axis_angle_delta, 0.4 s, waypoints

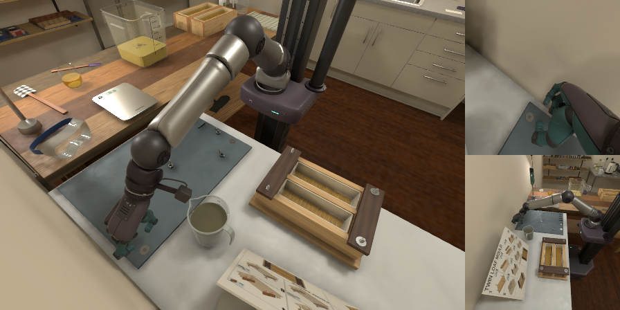R 802 74 76, 0 0 -100, 100 8 0, 21, tips 17 22 107, 17 72 108, 6 43 74, -10 40 66, -22 39 59. Base. Camera 848 344 625, -55 -35 -76, -59 81 5

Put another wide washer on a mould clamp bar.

position: 0.6 -0.5 -7.4; rotation: -0.18 -0.27 -0.95 1.0; gripper: 2.1; thumb: 0.0 0.0 0.1; index: 0.0 0.0 0.0; middle: 0.0 0.0 0.0; ring: 0.0 0.0 0.0; little: 0.1 0.0 -0.1
